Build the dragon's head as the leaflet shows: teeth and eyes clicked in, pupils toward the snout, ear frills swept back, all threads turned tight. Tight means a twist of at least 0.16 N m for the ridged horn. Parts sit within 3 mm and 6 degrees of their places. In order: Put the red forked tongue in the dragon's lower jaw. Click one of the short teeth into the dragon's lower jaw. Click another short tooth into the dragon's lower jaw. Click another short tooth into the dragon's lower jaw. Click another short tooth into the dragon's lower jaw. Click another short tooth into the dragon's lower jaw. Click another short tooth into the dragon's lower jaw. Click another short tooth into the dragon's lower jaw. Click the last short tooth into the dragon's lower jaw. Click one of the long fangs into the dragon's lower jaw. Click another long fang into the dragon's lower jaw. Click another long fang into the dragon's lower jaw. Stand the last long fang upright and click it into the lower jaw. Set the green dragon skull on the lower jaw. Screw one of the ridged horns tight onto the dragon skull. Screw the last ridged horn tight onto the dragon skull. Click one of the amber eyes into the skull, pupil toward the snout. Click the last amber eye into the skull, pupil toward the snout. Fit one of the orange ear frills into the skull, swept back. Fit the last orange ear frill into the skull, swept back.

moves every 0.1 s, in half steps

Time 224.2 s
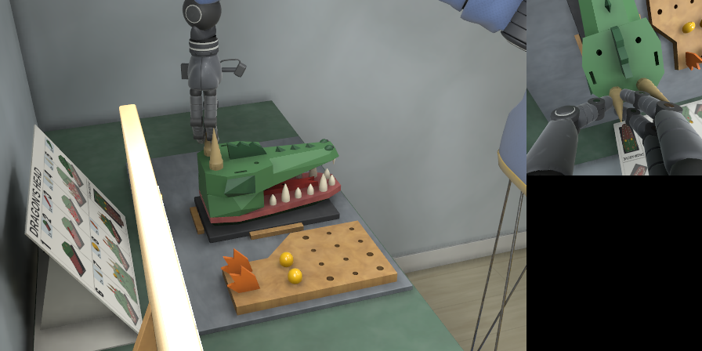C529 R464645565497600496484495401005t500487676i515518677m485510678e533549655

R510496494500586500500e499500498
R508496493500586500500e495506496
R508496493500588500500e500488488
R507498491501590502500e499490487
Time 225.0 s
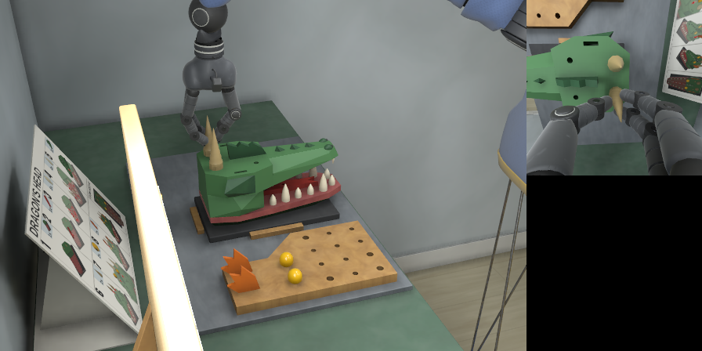C529 R466645564495600502401495486005t500486676i515518677m485510678e533544650

R504496491500528500500e505476481
hold
hold
hold
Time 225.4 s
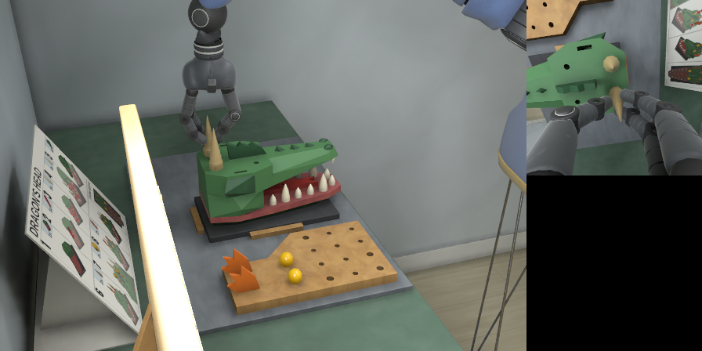C529 R466645564495600502400495493005t500486676i515518677m485510678e534540648

R503496498500500500500
hold
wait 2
R503496498500500500500
hold
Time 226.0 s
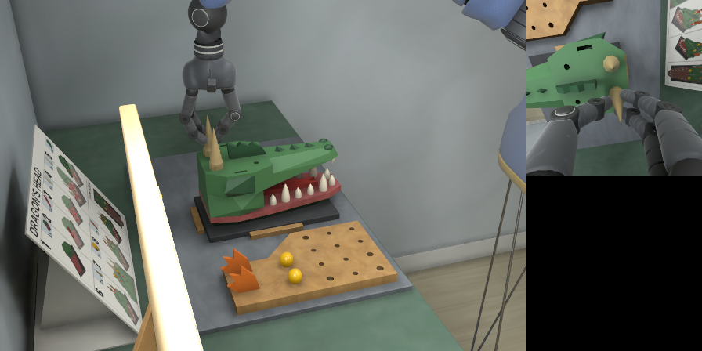C529 R466645564495600502400495494005t500487676i515518677m485510678e534540649

hold
hold
R501496495500498496500t500509496i500493497m500495498e497500490
R500494493497494490500t500503499i500497499m500498499e499490482
R500490496498480492500t500499500i500501500m500501500e506476478
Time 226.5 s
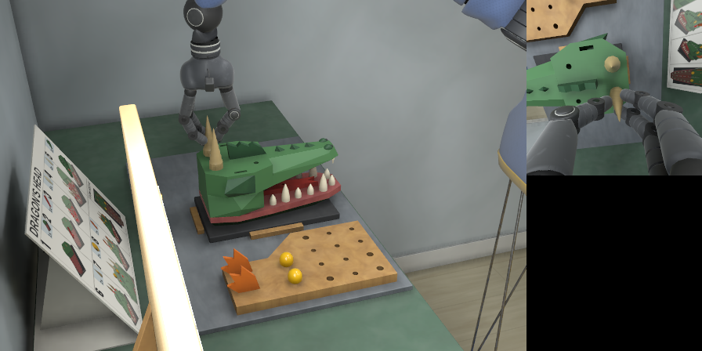C529 R466645564499600500400499491006t500486677i515519677m485510678e535539647

R501486497500462496500t500498500i500502500m500502500e503488489
R502486499500434500500t500497500i500503500m500504500e501492495
R501494502500412500500e504488495
R500496500500402500500t500498500i500500501m500503500
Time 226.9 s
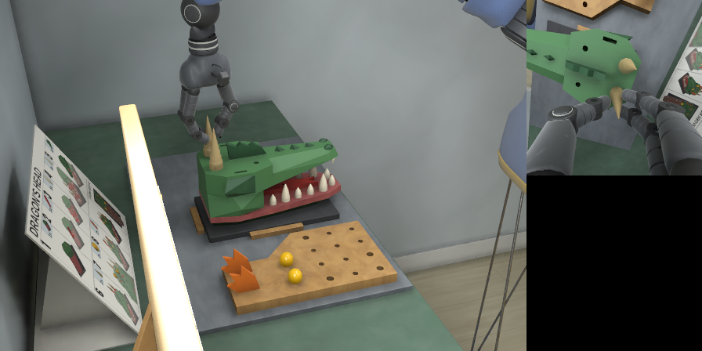C529 R465643565500600500418500443012t500483677i515521677m485513678e536535646

R500498500500402500500i500497500m500503500e508480486
R500496500500400500500i500495499
R500496500500398500500i500495499
R500496500500398500500e508476481
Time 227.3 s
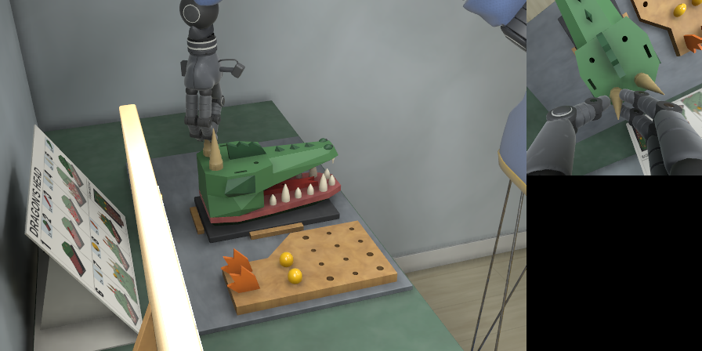C529 R465643565500600500478500402011t500482677i515517677m485515678e538530643

R497498499500398500500
R499496498500398500500e508474474
R499496498500398500500
R499496498500398500500m500500501e510474471
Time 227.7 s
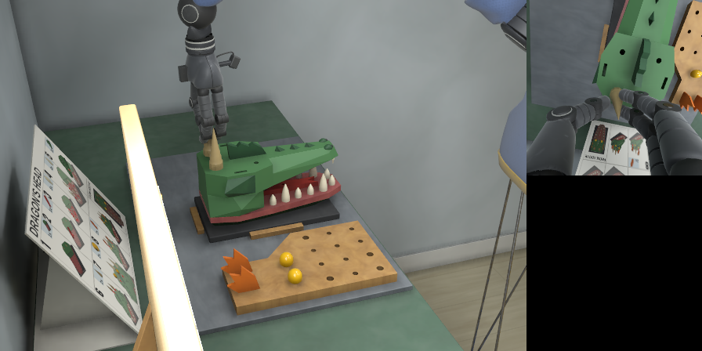C529 R464643565500600500551500414011t500482677i515517677m485515678e541523639

R500498496500396500500i500499500
R500498496500398500500
R500496496500396500500e512472465
R500496496500394500500m500499500
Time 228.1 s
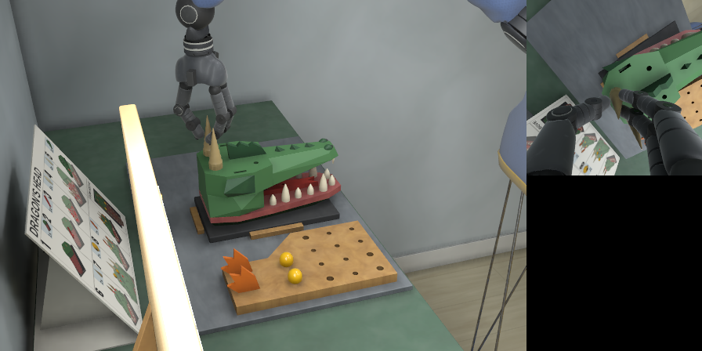C529 R463643564500600500596500473011t500482677i515517677m485515679e544516632

R503496493500392500500
R501496495500392500500e513474464
R503496493500394500500
R504496495498398501500e506490483
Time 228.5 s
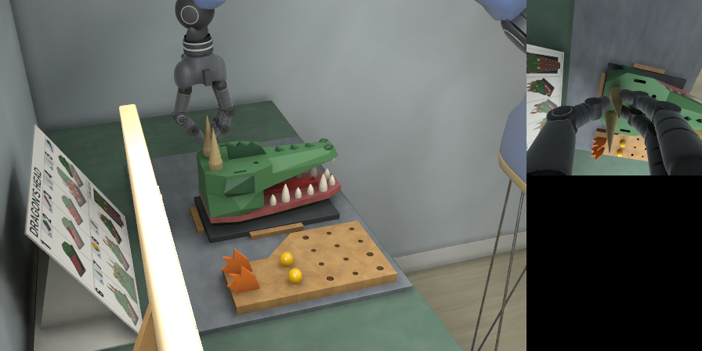C529 R463643563500600501587499549011t500482677i515517677m485514679e548510624

R505498497498402501500m500500499e497504499
R505498497500402500500e494508501
R504498495500402500500e493506500
R504502495500412500500i500498500e487518510
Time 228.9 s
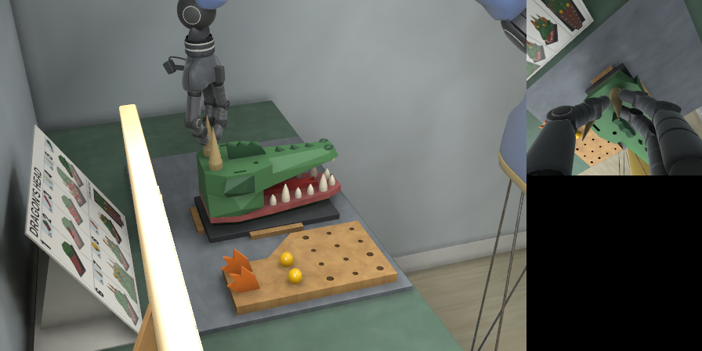C529 R464643562500600500533500594011t500482677i515517677m485514678e549509624

R505506497500426500500i500498499e478532525
R504506500500452500500e478530522
R502504499m500502501
hold
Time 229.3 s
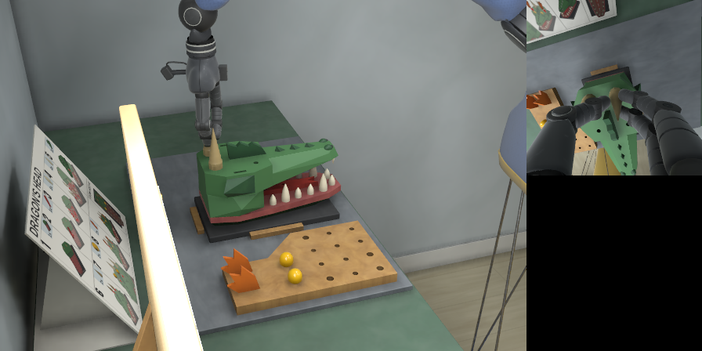C529 R465644563500600500505500600010t500482677i515516676m485513677e546513628

hold
R501500497t500505500i500503502m500497501e491514505
R501498497i500503502e489518509
Rt500505500e491516508
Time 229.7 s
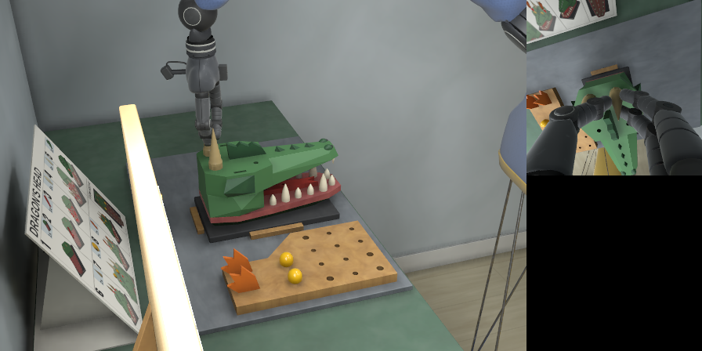C529 R465644562500600500505500600008t500485677i515519678m485513678e546514629

Rt500500499m500495500
R501500497m500494500
R501500497500506500500t500502499i500499499m500498499
R499500498501528502500t500507498i500495498m500495497
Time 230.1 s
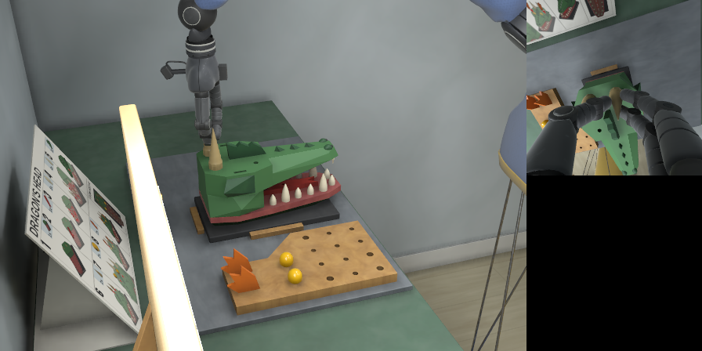C529 R465644562500600500509500600008t500485676i515518678m485512679e546514629

R496500498501554502500t500512496i500492497m500492496
R496500498501582502500t500514494i500491497m500489495
R496500500498600501500t500513495
R497500502499606503500t500512495m500488495e477538528
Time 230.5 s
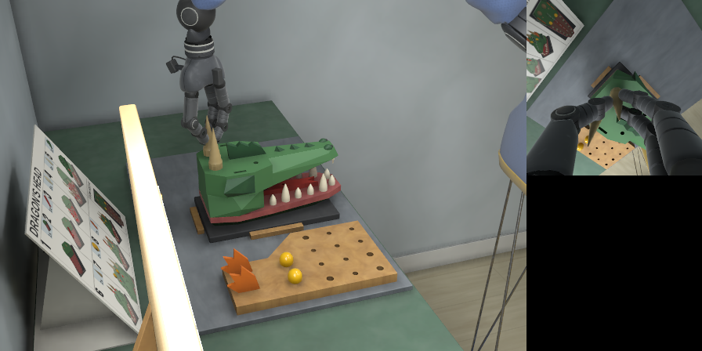C529 R464644562500600500564500577005t500488676i515516677m485513678e542520634

R498498504501608502500
R498500504501610502500
R500500504500610500500e481540523
R501500506500608500500
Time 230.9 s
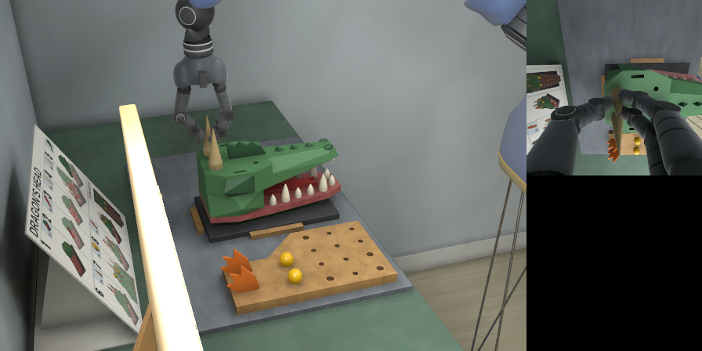C529 R463644563500600500600500510004t500488676i515516677m485513678e539527639

R503498505501604502500
R505498504501604502500e484534516
R505498504503604501500
R505498501502604499500
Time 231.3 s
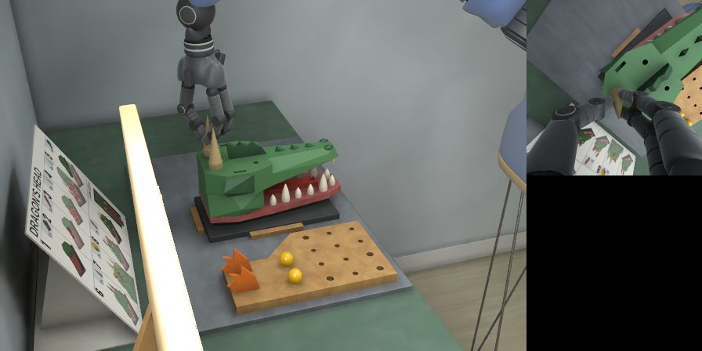C529 R463644565500600500579500439004t500487676i515516677m485513678e537533643

R507500500500602500500e487532513
R508500502501602502500
R509498499501600502500
R508500498500600500500e486530508
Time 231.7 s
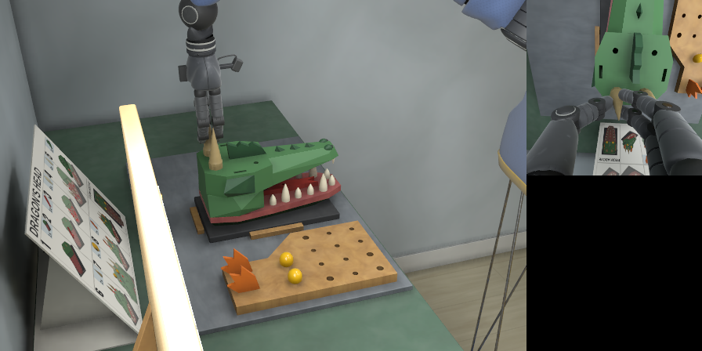C529 R464644565499600500517500401004t500487676i515516677m485512678e535539647

R508500498500600500500e489524504
R508498498500598500500e489526504
R509498495500596500500e488528503
R508500493500596500500e487528501
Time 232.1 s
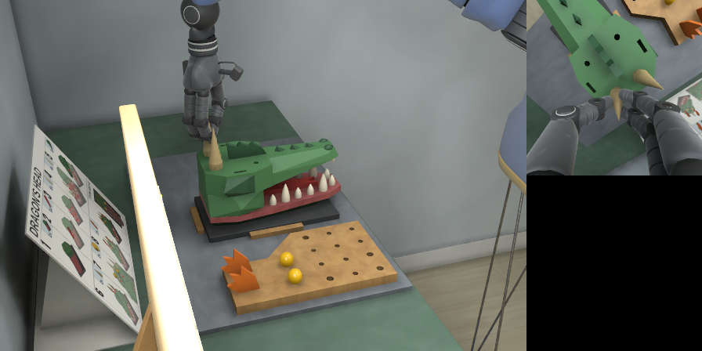C529 R465644565499600500448500415004t500487676i515516677m485512678e533543649

R508498493500596500500e488522500
R506498494500592500500e492510495
R505498492500590500500e494508494
R505498492500582500500e500490488
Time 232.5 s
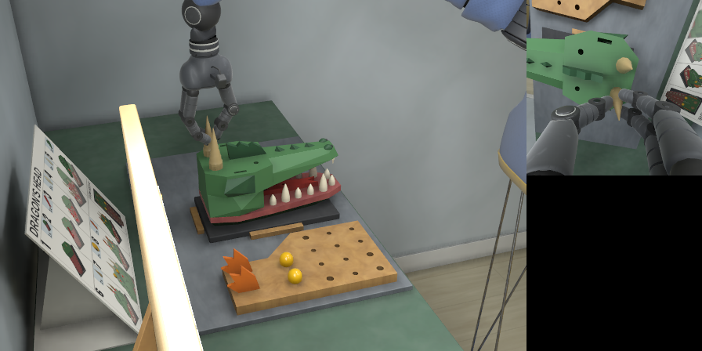C529 R466644564499600500406500466004t500487676i515516677m485512678e532545649

R503498493500570500500e510466482
R503498493500544500500e510470485
R502498496500518500500
hold
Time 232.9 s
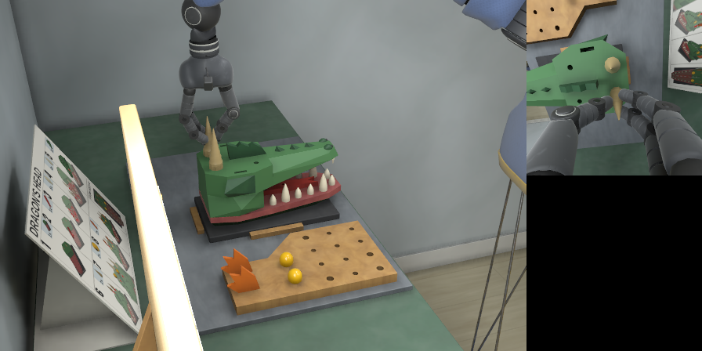C529 R466644564500600501400500493004t500487676i515516677m485512678e534539647

hold
Rt500507497i500495499m500494498e499500498
Rt500501500i500499500m500499500e501492495
R502498496t500499500i500501500m500501500
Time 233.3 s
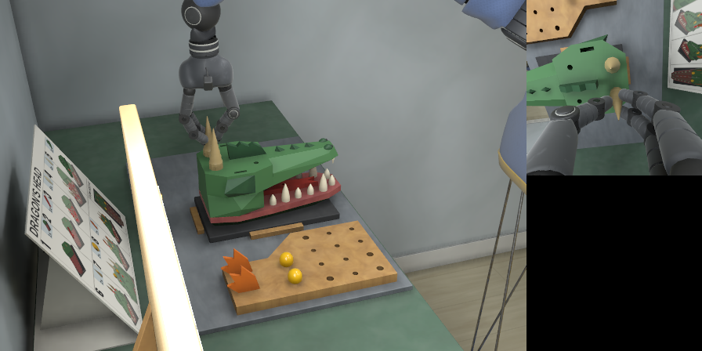C529 R466644564500600501400500493006t500486677i515516677m485513678e535538646

R502498496500500500500t500498500i500503500m500503500
Rt500497500i500504500m500504500
Rt500493500i500507500m500508500
Rt500492500i500507500m500509500
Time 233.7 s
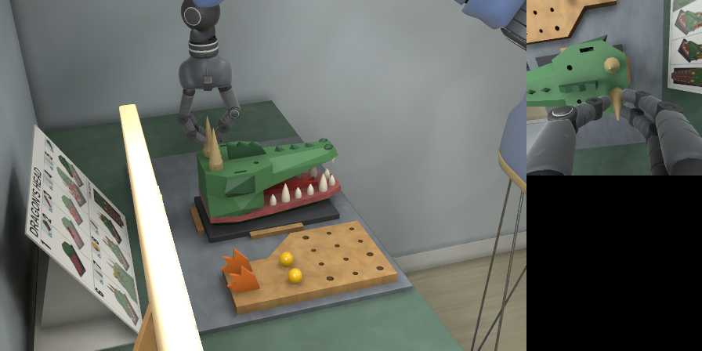C529 R466644564500600500400500493016t500481677i515522677m485518678e535538646

Rt500494500i500503501m500508500
Rt500498500i500498501m500503500
Rm500499500
R502494499500494500500m500498500e505488492
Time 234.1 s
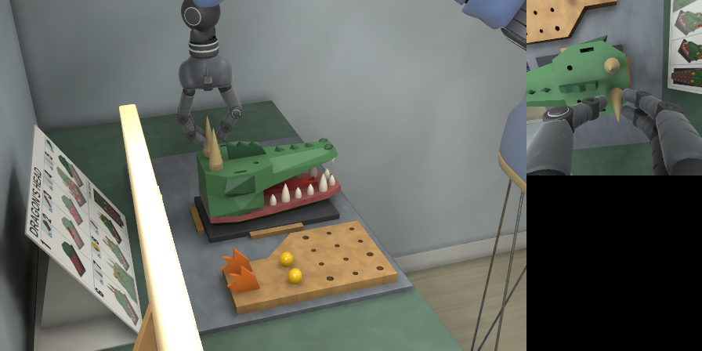C529 R466644564500600500400500492022t500478677i515522678m485522678e535538646

R503486501500476500500e510476489
R503480501500452500500e506486494
R503486501500428500500e504492495
R499494503500410500500e505488492
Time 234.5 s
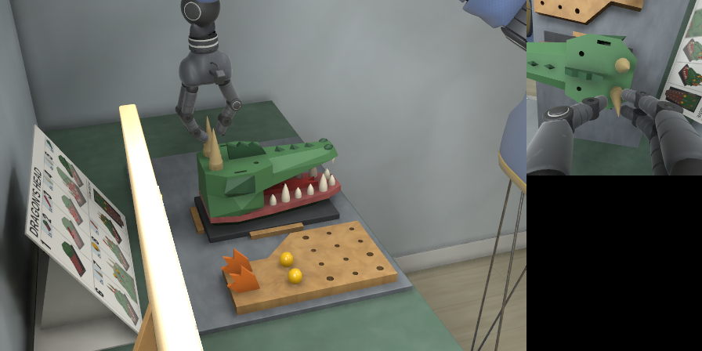C529 R466642564500600500412500453021t500478677i515521678m485521678e537533645

R499496503500402500500
R499498503500402500500e508478486
R500498500500400500500
R500496500500398500500e508474479
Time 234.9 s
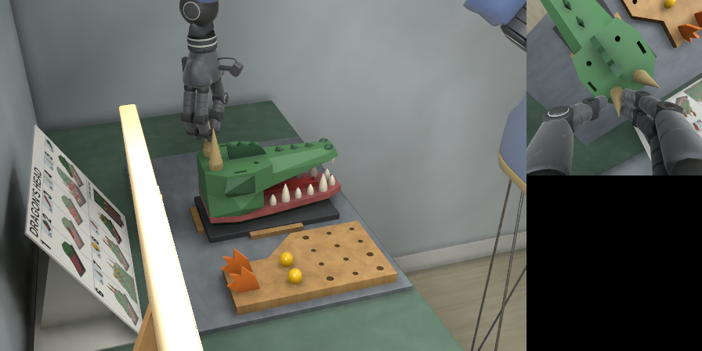C529 R465642565500600500466500406021t500478677i515521678m485521678e539528643

R497496499500398500500
R497496499500398500500e509476476
R499498498500398500500
R500496496500398500500e510474471
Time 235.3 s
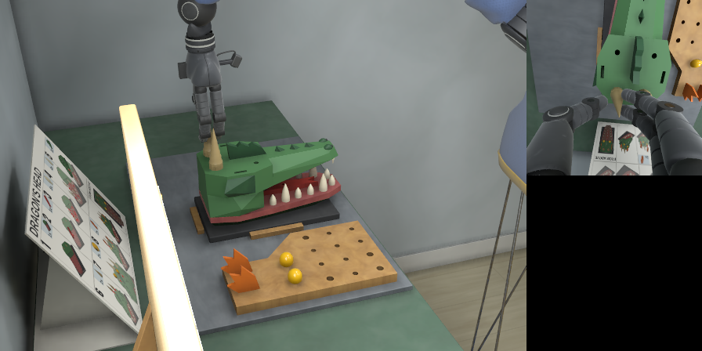C529 R464642565500600500540500408021t500478677i515521678m485521678e542522638

R498496497500398500500
R500496496500396500500e510474466
R499496494500394500500
R500496493500392500500e512472462
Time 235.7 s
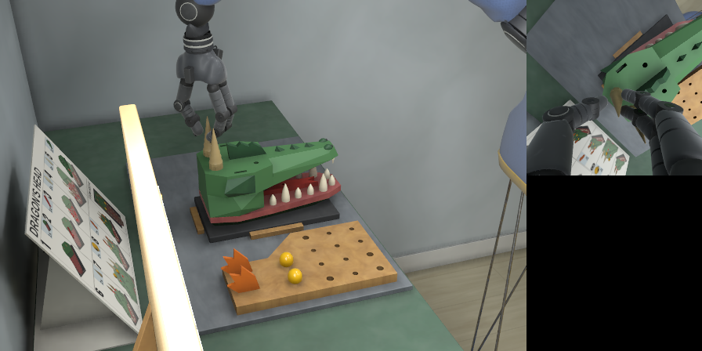C529 R463642564500600500592500462021t500478677i515521678m485521678e545515631

R500496493500392500500
R501496495500396500500
R503496493498400501500
R504498495498402501500e502496487
